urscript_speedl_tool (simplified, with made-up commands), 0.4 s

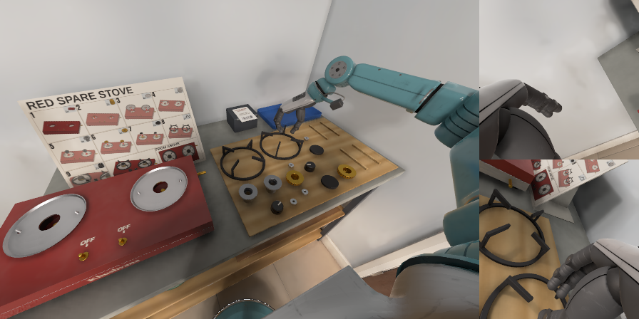R 173 341 486, 1 100 0, -95 1 31, 25, tips 15 27 124, 24 66 125, 6 67 125. L -643 267 124, 0 100 0, 65 0 -76, 96, tips 15 12 123, 24 -102 126, 6 -107 125. Base. Head -23 46. Camera 1275, 0 72 70, 100 0 0

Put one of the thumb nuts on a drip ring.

right: speedl(in_tool([-0.165, -0.147, 0.062, -0.02, 0.01, 0.51]), a=5)
right: rq_move(189)
right: set_thumb([0.000, 0.000, 0.000])
right: set_index([0.000, 0.000, 0.000])
right: set_middle([0.000, 0.000, 0.000])
left: speedl(in_tool([0.000, 0.000, 0.000, 0.00, 0.00, 0.00]), a=5)
left: rq_move(0)
left: set_thumb([0.000, 0.000, 0.000])
left: set_index([0.000, 0.000, 0.000])
left: set_middle([0.000, 0.000, 0.000])
set_base([0.000, 0.000, 0.000])
set_head([0.00, 0.00])
